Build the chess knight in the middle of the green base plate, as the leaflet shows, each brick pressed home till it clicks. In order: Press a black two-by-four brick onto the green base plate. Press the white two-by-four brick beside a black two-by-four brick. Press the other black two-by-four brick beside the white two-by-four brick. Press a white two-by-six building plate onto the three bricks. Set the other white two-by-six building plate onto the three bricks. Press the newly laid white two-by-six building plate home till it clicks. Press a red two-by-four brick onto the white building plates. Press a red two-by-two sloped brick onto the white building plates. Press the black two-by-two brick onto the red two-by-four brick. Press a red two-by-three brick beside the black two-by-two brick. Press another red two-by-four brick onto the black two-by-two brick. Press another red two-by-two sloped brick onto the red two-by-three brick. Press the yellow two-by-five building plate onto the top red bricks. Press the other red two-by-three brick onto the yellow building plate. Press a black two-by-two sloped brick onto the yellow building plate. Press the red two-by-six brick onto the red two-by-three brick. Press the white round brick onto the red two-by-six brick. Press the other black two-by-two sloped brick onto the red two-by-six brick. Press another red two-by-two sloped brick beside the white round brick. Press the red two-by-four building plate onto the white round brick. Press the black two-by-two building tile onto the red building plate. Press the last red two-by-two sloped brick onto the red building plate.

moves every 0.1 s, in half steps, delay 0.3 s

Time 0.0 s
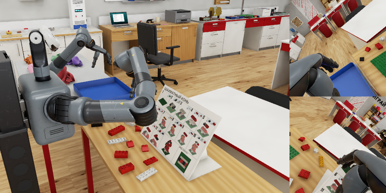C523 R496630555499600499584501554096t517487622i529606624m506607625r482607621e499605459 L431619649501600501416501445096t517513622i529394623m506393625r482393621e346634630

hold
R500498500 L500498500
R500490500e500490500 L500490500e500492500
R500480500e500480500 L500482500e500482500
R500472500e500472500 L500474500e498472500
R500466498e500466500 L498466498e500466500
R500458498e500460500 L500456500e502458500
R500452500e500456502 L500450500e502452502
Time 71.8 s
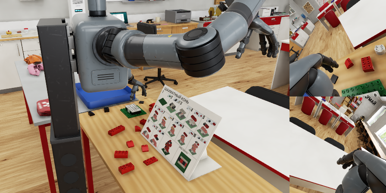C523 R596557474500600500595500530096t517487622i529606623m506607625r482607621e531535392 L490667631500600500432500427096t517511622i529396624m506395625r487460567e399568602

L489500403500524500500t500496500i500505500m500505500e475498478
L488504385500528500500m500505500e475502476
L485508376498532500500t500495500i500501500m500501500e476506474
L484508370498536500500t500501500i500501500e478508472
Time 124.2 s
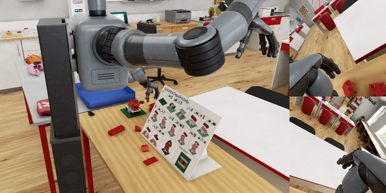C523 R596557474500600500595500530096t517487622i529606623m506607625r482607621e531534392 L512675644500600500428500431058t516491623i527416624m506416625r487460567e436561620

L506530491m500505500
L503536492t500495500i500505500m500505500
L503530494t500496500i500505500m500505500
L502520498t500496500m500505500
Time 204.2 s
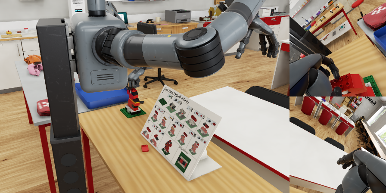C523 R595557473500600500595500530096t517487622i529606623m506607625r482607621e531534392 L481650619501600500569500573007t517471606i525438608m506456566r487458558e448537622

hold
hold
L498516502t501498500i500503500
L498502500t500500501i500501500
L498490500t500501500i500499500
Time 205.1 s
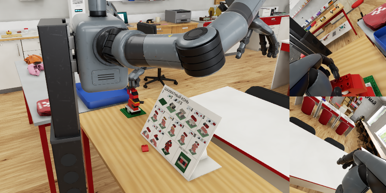C523 R596557475500600500595500530096t517487622i529606623m506607625r482607621e531534392 L481648620501600499569500573008t516471606i525438608m506456566r487458558e447536622

L453448531500502500500t501508502m500500506r500501505
L429468552500504500500t501505500i501494500m500500505r500501505
L411488565500508502500i500497500m500500504
L403514576500510502500i500499500
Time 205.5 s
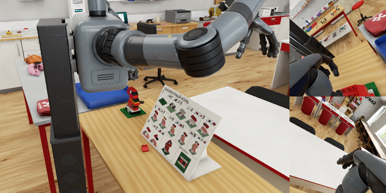C523 R596557474500600500595500530096t517487622i529606623m506607625r482607621e531534392 L477636621501600500569499572021t517480608i526429609m506456570r487459562e439530620

L408536581500514502500r500500501
L426558583500516500500
L449574579502518500500
L475584571502520502500
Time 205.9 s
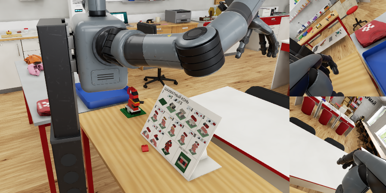C523 R595557474500600500595500530096t517487622i529606623m506607625r482607621e531534392 L455636638501600499574500567026t517483607i527425609m506456575r487460566e429527617

L505588557502522500500
L540590541502526500500
L571586525502528500500
L597580511502532498500
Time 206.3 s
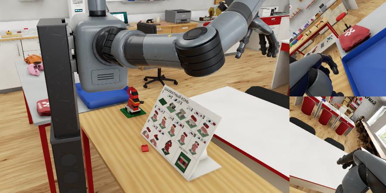C523 R596557474500600500595500530096t517487622i529606623m506607625r482607621e531534392 L449653654500600499583500555026t517483607i527425609m506456575r487460566e441539622

L612570497502536498500
L619558488504538501500
L618546482502538500500e588550471
L605536478502536498500e575536471
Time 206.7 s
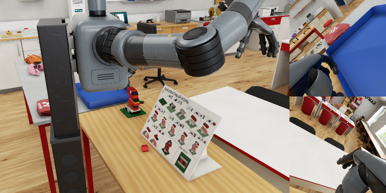C523 R596557474500600500595500530096t517487622i529606623m506607625r482607621e531534392 L464668658500600499593500538026t518483607i527425609m506456575r487460566e453552622

L586526479502532498500
L559520483502522498500
L538516488500512498500
L519510495500506500500
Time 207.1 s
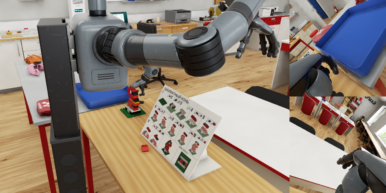C523 R596557474500600500595500530096t517487622i529606623m506607625r482607621e531534392 L487677654500600499599500512026t517483607i527425609m506456575r487460566e471563617

L506504499
hold
hold
L499508504
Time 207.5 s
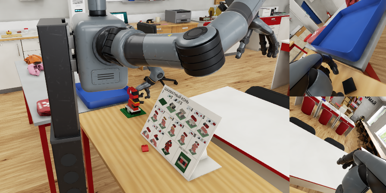C523 R596557474500600500595500530096t517487622i529606623m506607625r482607621e531534392 L494680652500600500600500503026t517483607i527425609m506456575r487460566e477568613

L498518510500498500500
L498530510
L499536508
L499530504
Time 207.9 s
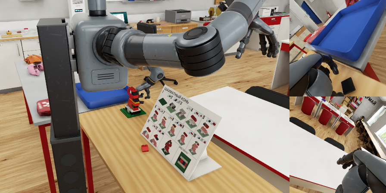C523 R596557474500600500595500530096t517487622i529606623m506607625r482607621e531534392 L494682653500600500600500504026t518483607i527425609m506456575r487460566e477571612

L500520502
hold
L500504500
hold
